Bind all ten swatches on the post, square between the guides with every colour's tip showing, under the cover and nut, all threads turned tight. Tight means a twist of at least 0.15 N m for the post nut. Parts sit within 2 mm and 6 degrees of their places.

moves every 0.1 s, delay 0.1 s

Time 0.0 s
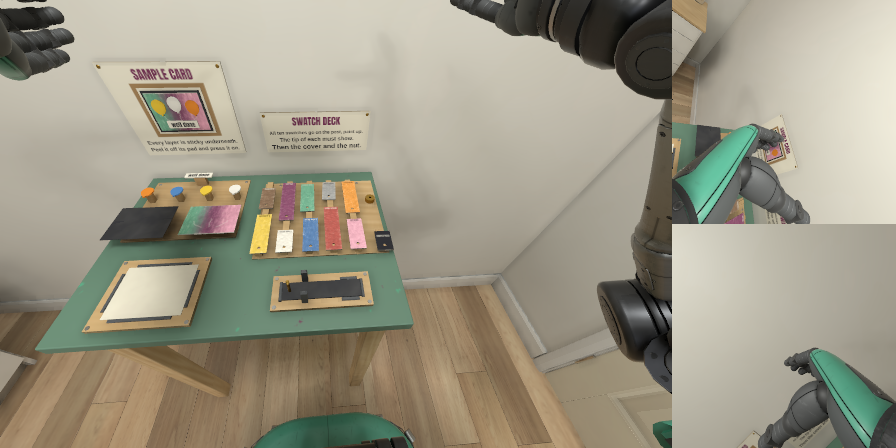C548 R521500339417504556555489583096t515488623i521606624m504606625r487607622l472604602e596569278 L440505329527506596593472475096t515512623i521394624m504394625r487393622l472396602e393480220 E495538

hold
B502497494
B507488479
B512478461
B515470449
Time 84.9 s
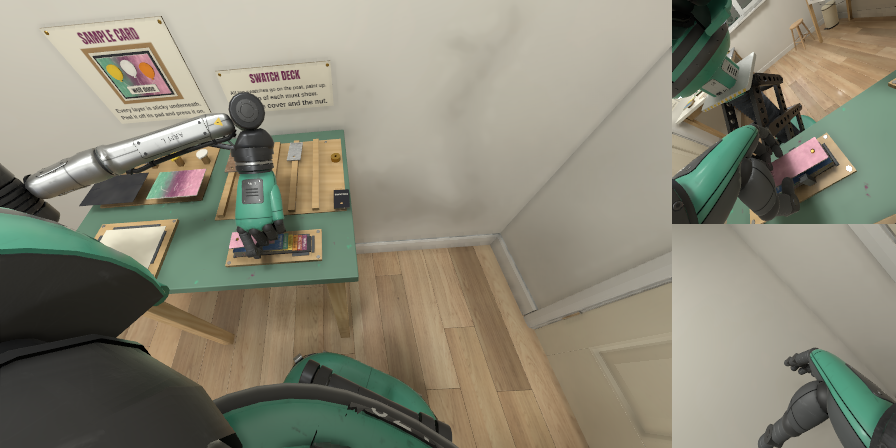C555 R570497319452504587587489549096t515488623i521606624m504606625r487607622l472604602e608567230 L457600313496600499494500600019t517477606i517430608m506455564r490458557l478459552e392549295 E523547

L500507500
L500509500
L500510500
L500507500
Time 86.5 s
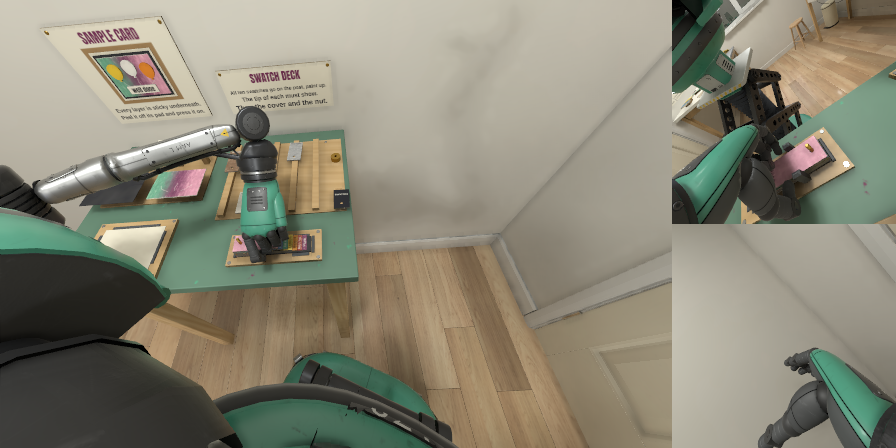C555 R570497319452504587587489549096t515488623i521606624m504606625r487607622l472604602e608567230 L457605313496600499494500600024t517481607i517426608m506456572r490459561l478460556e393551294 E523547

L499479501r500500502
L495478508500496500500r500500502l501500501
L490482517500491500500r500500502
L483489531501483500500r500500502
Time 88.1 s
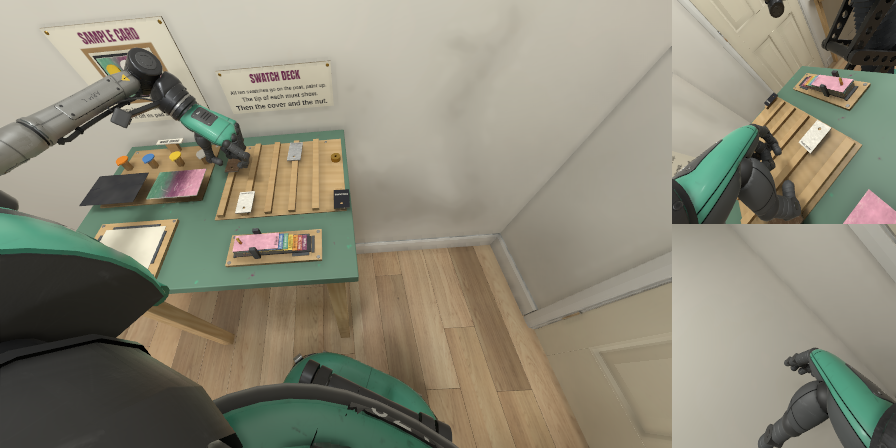C555 R570497319452504587587489549096t515488623i521606624m504606625r487607622l472604602e608567230 L430597363500600499402500520024t517481607i516426608m506456574r490460566l478461560e388543292 E523547

L486519528501484500500
L493519516501491500500
L498515507
L500508501501500501500
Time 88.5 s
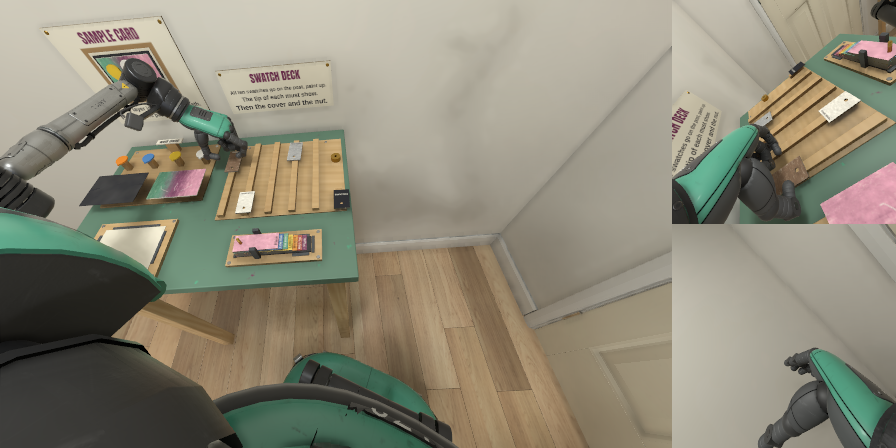C555 R570497319452504587587489549096t515488623i521606624m504606625r487607622l472604602e608567230 L423604375501600499400501494024t517481607i516426608m506456574r490460566l478461560e393548296 E523547

hold
L500500500
hold
hold
L500504500
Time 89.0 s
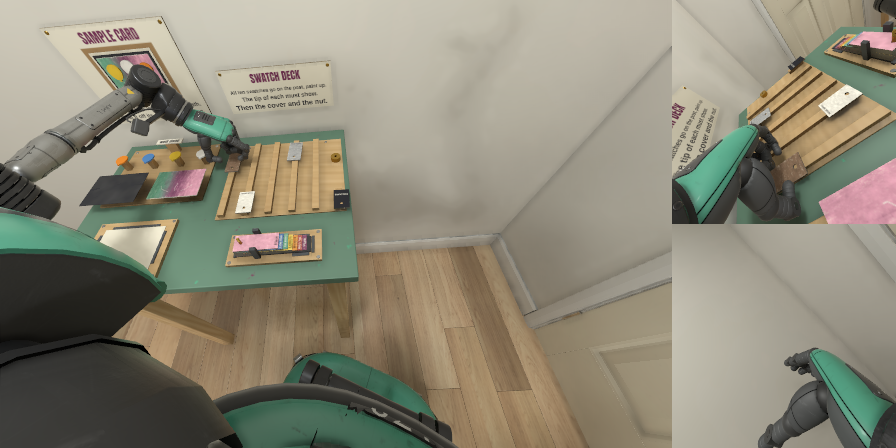C555 R570497319452504587587489549096t515488623i521606624m504606625r487607622l472604602e608567230 L423605375500600500400500495024t517481607i516426608m506456574r490460566l478461560e393548296 E523547

L500508501
L500509501
L500508501
L500505500
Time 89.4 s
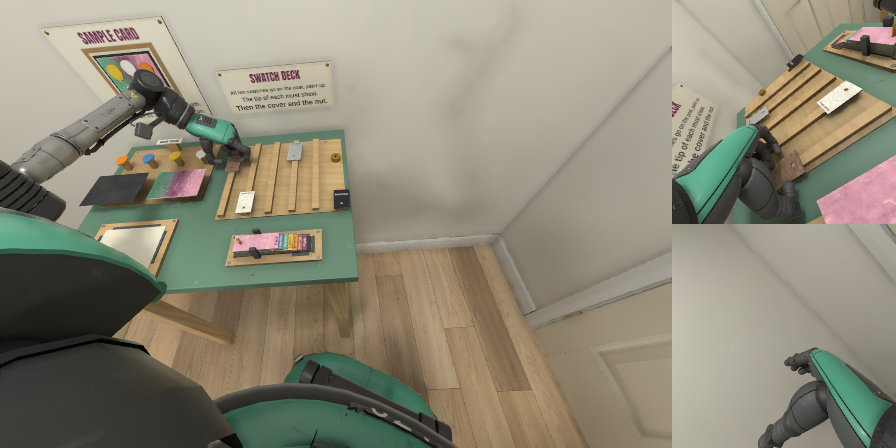C555 R570497319452504587587489549096t515488623i521606624m504606625r487607622l472604602e608567230 L423608375500600500400500495024t517481607i516426608m506456574r490460566l478461560e394549296 E523547

L500503500t500498500i501503500
Lt500496500i501505500
Li501505500
Lt500497500i500505500
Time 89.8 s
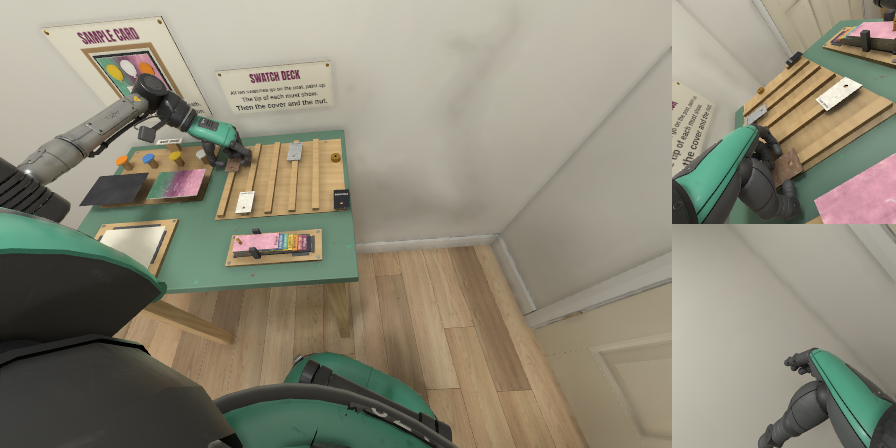C555 R570497319452504587587489549096t515488623i521606624m504606625r487607622l472604602e608567230 L423609376500600500400500495022t517479607i517428608m506456574r490460566l478461560e394550297 E523547

Lt500499500i500501500
Lt500499499i500502499r500500499l501499499
Lt500497499i501504498m500500497r500500497l501499497
L500498499
L500495499t500496499i501505499m500500497r500500497l501500497
